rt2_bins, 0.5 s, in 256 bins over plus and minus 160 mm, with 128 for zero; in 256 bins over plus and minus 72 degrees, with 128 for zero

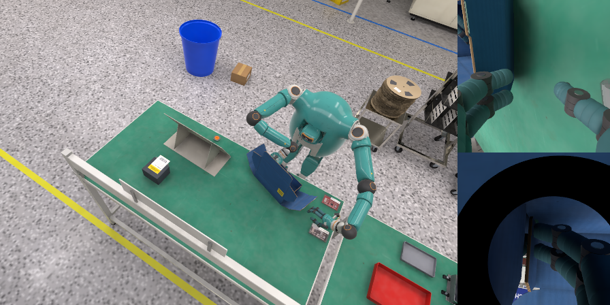R 471 -103 30, 73 -30 -61, 30 95 -11, 0, tips 0 -9 145, 12 6 145, -12 5 146. L 551 294 75, -17 -76 -63, 13 62 -78, 40, tips 0 29 146, 12 -28 146, -12 -28 146. Base. Camera 1404 208 1464, -50 -31 -81, -64 76 10

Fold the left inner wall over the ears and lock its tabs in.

0 128 128 128 128 128 128 255 128 128 128 128 128 128 128 128 128 126 115 123 124 129 129 175 128 128 128 128 128 128 128 128 128 128 128 128
